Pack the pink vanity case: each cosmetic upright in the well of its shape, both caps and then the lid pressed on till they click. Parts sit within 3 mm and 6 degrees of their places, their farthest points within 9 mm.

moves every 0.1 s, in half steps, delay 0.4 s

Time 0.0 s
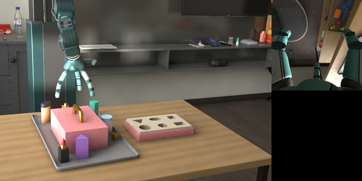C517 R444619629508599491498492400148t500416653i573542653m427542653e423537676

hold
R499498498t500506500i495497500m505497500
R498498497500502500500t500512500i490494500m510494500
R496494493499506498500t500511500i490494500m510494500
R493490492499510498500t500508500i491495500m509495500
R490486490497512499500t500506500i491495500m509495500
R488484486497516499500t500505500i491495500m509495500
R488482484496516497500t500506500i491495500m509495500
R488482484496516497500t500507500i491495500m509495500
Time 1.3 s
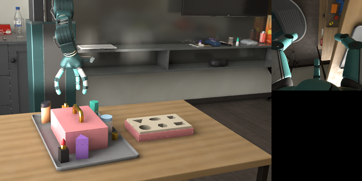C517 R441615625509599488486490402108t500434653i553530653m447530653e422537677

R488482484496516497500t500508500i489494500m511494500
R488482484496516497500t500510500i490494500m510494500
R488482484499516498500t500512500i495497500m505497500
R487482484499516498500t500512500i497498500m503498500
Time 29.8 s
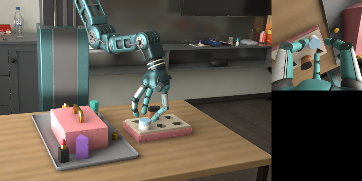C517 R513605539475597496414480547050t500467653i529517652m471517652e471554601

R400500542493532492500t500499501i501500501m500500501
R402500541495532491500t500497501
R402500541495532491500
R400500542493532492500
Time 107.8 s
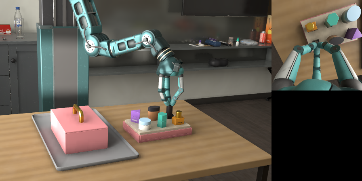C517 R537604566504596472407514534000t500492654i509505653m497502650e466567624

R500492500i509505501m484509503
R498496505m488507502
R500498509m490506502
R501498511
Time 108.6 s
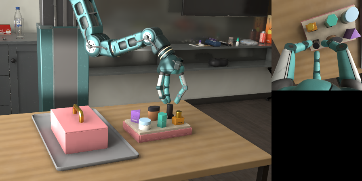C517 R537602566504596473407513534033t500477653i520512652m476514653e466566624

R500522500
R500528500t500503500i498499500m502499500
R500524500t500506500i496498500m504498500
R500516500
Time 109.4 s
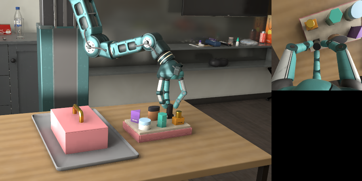C517 R538608567504596473407513534024t500481653i518510652m482511652e465567625

Rt500508496i490494495m508495495
Rt500509496i489493495m508495495
R500498500
R500494500m509495496
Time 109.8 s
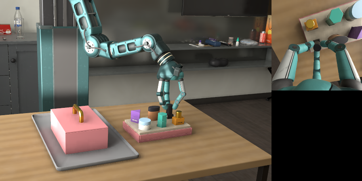C517 R538608567504596473407514534021t500483653i517510653m484509653e465567625

R500490500t500509496
R500486500m509495495
R500486500i489493495m510494495
hold
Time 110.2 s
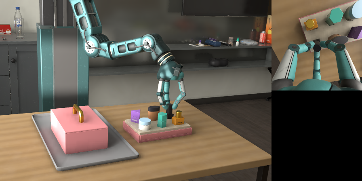C517 R538608567504596473407513534018t500484652i516509652m485509652e465567625

Ri489493494
hold
Rt500510496i488493494m511494495
Rt500510495m511494494
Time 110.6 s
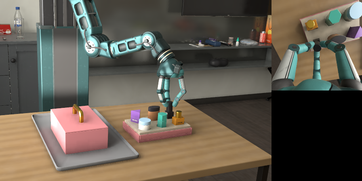C517 R538606567504596473407514534018t500484652i516509652m485509652e465567625

R500504500
R500510500i488492494m512493494
R500512500t500510495i487492493
R499512498t500511495
Ri487492493m512493493
R500504500t500508496i490494495m509495495
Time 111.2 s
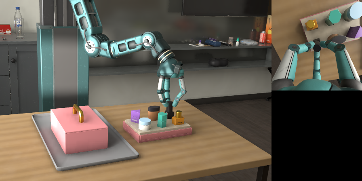C517 R538606567504596473407513534018t500484652i516509652m485509652e465567625

Rt500503499i496498499m503498499
Rt500499500i501500500m499500500
R500500500t500499500m499501500
Rt500498500i501501500m498501500
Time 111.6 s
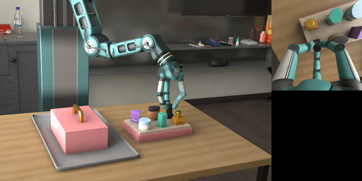C517 R538608567504596473407513534018t500484652i516509652m485509652e465567625

Rt500498500i502501500m498501500
Rt500494500i504503500m496502500
hold
Ri502501500
hold
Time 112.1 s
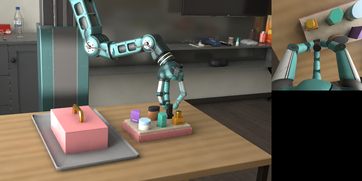C517 R538609567504596473407513534022t500482653i518510653m483510652e465567625

hold
R500498500
R500496500
R500492500
R499484498
R494470497
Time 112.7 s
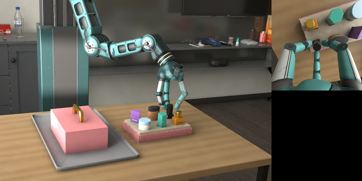C517 R538609567504596473407513534031t500476653i521512653m479512652e465567625

R487458493500502500500
R468458484500504504500
R447464475499506507500t500497500i502501500m497501501
R425474464500510509500t500494500i504503500m495503501
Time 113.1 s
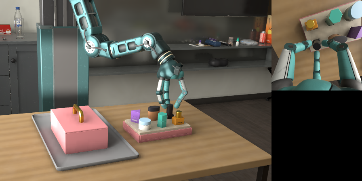C517 R538607567504596473407513534032t500476653i521512653m479512652e465567625

R409484457500512512500t500495500
R402490452501512513500m497502500
R399492451501512513500
R399490451501512513500
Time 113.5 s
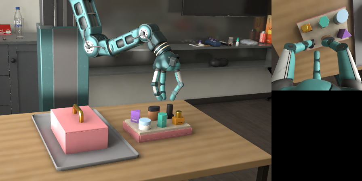C517 R531598564501596472408511537033t500475653i521512653m479512652e464567623

R400488453501512513500
R402490452499512514500
R401490450499512514500
R401490450501512513500
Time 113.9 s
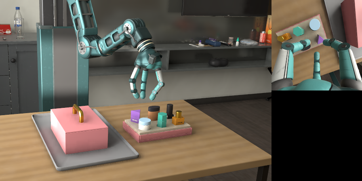C517 R510596554491596473411504545042t500470653i525515653m474515653e458568621

R402490452501512513500
R407492453500510512500
R415498458500510512500
R434504468499508510500
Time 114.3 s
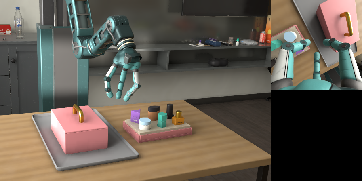C517 R488593544479594475415495552042t500470653i525515653m474515653e454568617

R455510477499506507500
R477512488
R491510496
hold
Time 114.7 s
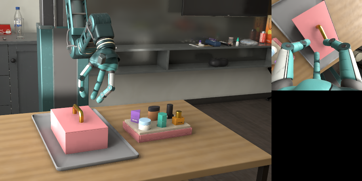C517 R468592534470592477420488559042t500470653i525515653m474515653e450567612

hold
hold
R500506500
R499512498
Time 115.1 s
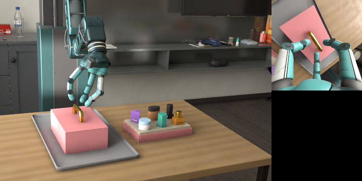C517 R462594531466591478422486561042t500470653i525515653m474515653e448567611

R497518499
R496524497t500503500i497498500m503498500
R496526497t500506500i495497500m505497500
R496522497
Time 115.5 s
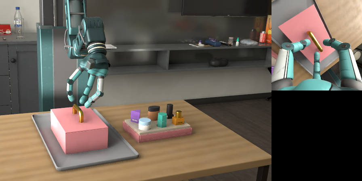C517 R461595531466591478422486561042t500470653i525515653m474515653e448567611

R497516499t500506500i495497500m505497500
R500510500t500506500i495497500m505497500
R500504500t500506500i495497500m505497500
Rt500506500i495497500m505497500
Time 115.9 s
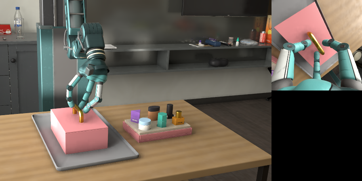C517 R461600531466591478422486561035t500475653i522513653m477513653e447568613

R500500500t500506500i495497500m505497500
Rt500506499i499500499m505497499
Rt500507499m501499499
Rt500507499
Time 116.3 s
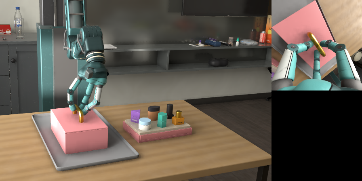C517 R460602530466591478422486561022t500481653i517510653m483510653e447568613

Rt500507499
Rt500507499
Rt500507499
Rt500512493i484491492m513492493
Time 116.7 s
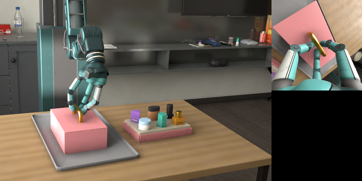C517 R460602530466591478422486561017t500487653i518510653m486508653e447568613

Rt500522485i470483481m526485482
Rt500529477i462478469m532481472
Rt500527480i462478470m527485476
Rm525485477
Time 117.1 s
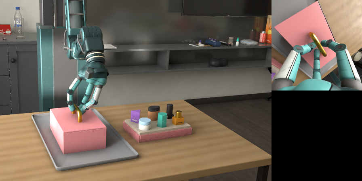C517 R460602530466591478422486561015t500491654i519511653m486508652e447568613

R500498500
R500490500
R500480500
R500466500
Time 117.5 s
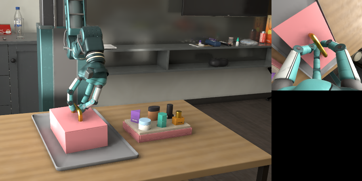C517 R460602530466591478422486561005t500494651i518510653m495503648e447568613

R501456502
R500458500
R500472500
R500486500
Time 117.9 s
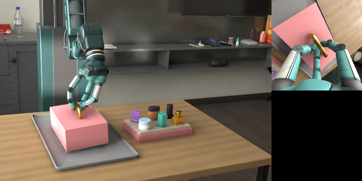C517 R460599530466591478422486561005t500494651i518510653m495503647e447568613

hold
hold
hold
R501494502498498501500
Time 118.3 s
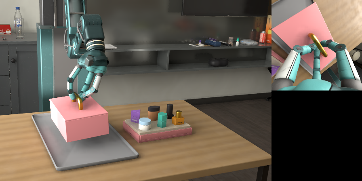C517 R460592531466591478422486561005t500494651i518510653m495503647e448567610

R504486503498496501500
R513480507500490500500
R524476510500484500500
R538478515500474500500
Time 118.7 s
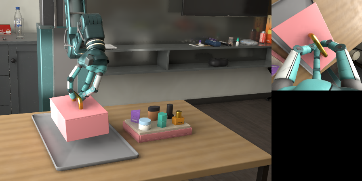C517 R461592530466591478422486561005t500494651i518510653m495503647e448566610

R547480519500468500500
R553482521500464500500
R553484521500462500500
R553484521499462498500
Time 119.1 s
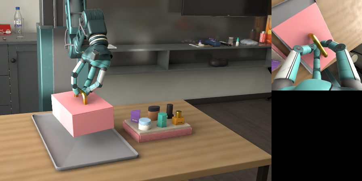C517 R464588532468591474417486553005t500494651i518510653m495503647e449566610

R553484521499462498500
R554484523500462500500
R554484523500462500500
R553484521500462500500
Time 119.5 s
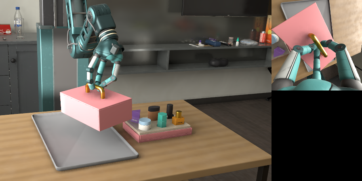C517 R476584536476591466405486529005t500494651i518510653m495503647e451566611

R553484521500462500500
R553486521502462499500
R553486521502462499500
R553484521499462498500
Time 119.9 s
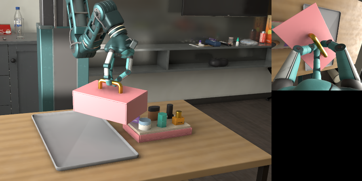C517 R488581540487591460401486502005t500494651i518510653m495503647e453566611

R553484521499462498500
R553484521500462500500
R552484519500462500500
R552486519500462500500
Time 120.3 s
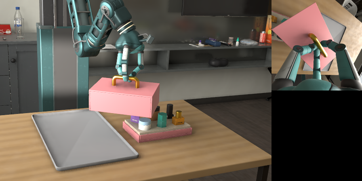C517 R499578545499591458404487474005t500494651i518510653m495503647e457564609

R552484519500462500500
R553486521500462500500
R550490520499464498500
R541504516499470498500
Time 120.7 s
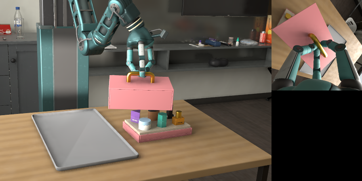C517 R511575549511591459416486448005t500494651i518510653m495503647e461562607

R532520512500478500500
R519538505500486500500
R509550504
R501556502500498500500
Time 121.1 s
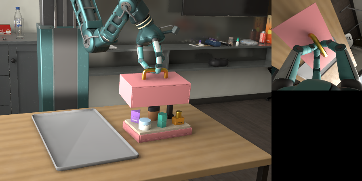C517 R523573553522590463433486427005t500494651i518510653m495503647e466559604

R498554501
R498550501
R498542501
R500528500
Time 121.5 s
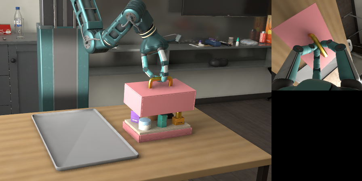C517 R526582555525590465439486422005t500494651i518510653m495503647e466559606

R500516500
R500506500
hold
hold
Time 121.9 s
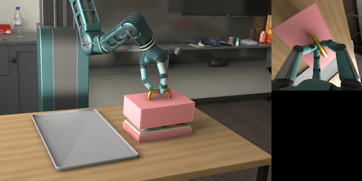C517 R526592555525590465440486421005t500494651i518510653m495503647e464562609

R498500501499500498500
R497502504496500497500
R496506505494500497500
R496508505494502497500
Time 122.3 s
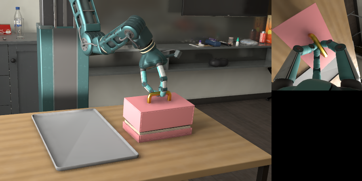C517 R526593555525590465440486422005t500494651i518510653m495503647e463562610

R497510504
R501510502
R500508500
R500506500
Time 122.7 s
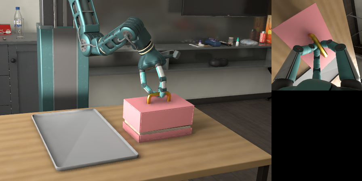C517 R526594555526589462439485422005t500494651i518510653m495503647e462564611

hold
hold
hold
hold
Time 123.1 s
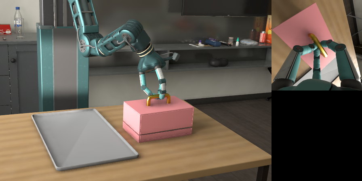C517 R526596555527588461439484423005t500494651i518510653m495503647e461565613

R500502500
R500508500t500525481i463479471m525486479
R498510501t500516488i471483480m517490487
R498512501t500498497i487493493m500500499
R499516498t500485501i500500499m487507504
R499520498t500484502i502501500m485509506
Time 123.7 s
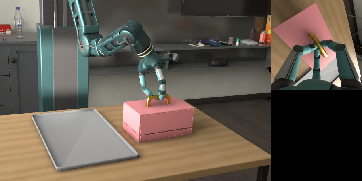C517 R526597555527588461439484423005t500494651i518510653m495503647e461565613

R498526501502500503500t500486503m485509506
R497524504502500503500t500494502m493504503
R494536506505500504500t500494502m492504503
R492546507t500493503m491505504
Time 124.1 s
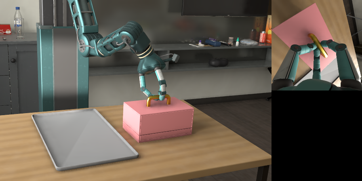C517 R526598555527588461438484423011t500489650i518511652m492504647e461565613

R491550508506500506500t500492503m490506504
R491554509507500508500t500493503i499499499m492505504
Rt500498502i495497498m499501502
R490554510t500503500i490494495m504498499
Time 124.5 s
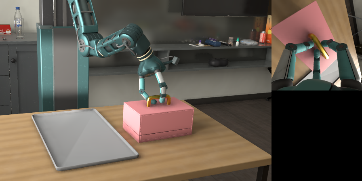C517 R526600555527588461439484423022t500482650i520511652m486508649e461565613

Rt500507498i485491492m510494496
R488550507506500510500t500506498i486492492m509495496
Rt500501502i489494495m503498500
R480540502t500497504i491495496m499501502
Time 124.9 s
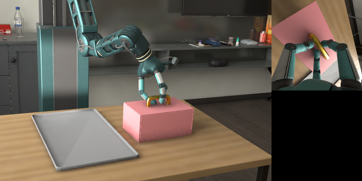C517 R526600555528588461438485423020t500482649i518511651m486508648e461565613

R481536499t500494505i495497498m495503503
R483528498501502506500t500489507i502501501m489506506
R485514497t500486508i507504502m485509507
R488500495499500503500t500485508i507504502m484509507
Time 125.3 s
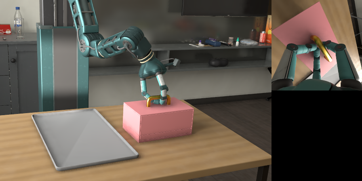C517 R527602556528588462439486422004t500491644i514508649m495503645e461565613

R494490497t500484508i506504502m483510507
R499484503498500501500t500485506i502501501m484509506
R503482505t500489504m487508505
R500486504t500503500i497498500m498501502
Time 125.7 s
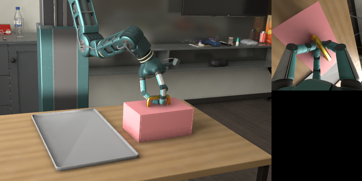C517 R526601555527588462439485422011t500487646i517510651m491505647e461565613

R498490501t500510498i495497500m506497499
R497494499t500511498m509495498
R500498500t500508499i500500499m508496499
Rt500506499m506497499
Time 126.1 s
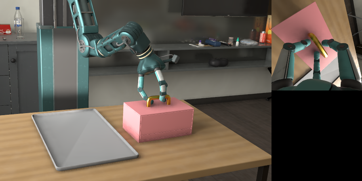C517 R526598555526588461439484423039t500470655i522512653m475515654e461565613

R501500502t500506500m505497500
Rt500505500m505497500
Rt500505500m505497500
Rt500506499m505497499
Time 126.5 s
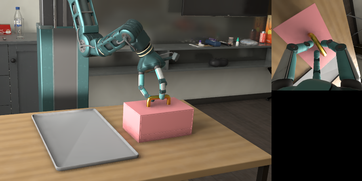C517 R526596555526588461439484423025t500481653i519511653m481511653e461565613

Rm505497499
Rt500506500m505497500
Rt500506500
Rt500503498i498499499m502499498
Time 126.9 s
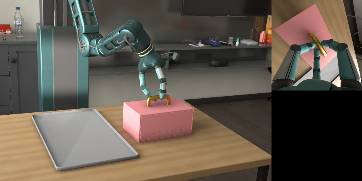C517 R526596556526588461439484423017t500487653i520512652m487507653e461565613

Rt500507495i491495496m508495494
Rt500511492i485491493m514492490
Rt500509494i488493494m511494493
R499496498t500509495i488493494m511494493
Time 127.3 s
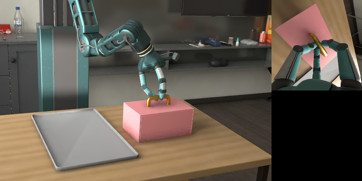C517 R526596556526588461439484422012t500491654i521512652m492505653e461565613

Rt500511494i486492493m512493492
R499494498t500509495i488493494m511494493
R499492498t500511494i486492493m512493492
Rt500512494i485491493m514492491
hold
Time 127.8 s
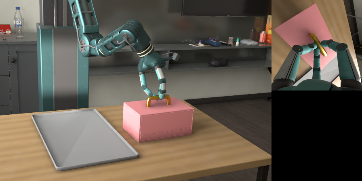C517 R526596556526588461439484422008t500492652i519511651m494504651e461565613

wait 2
Rm513492491
Rt500504496i490494495m506497495
Rt500489500i499500499m492505500
Rt500482500i506503500m482510501
Rt500479501i507504501m481511502
Rt500485500m484509501
Rt500494501m494504501
Rt500500501m499501500
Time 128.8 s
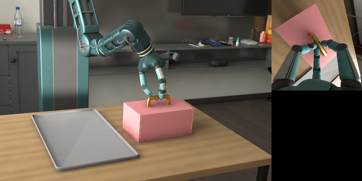C517 R526596556526589461439484422011t500490651i519511652m492505651e461565613

hold
Rt500501500
R500498500
R500498500
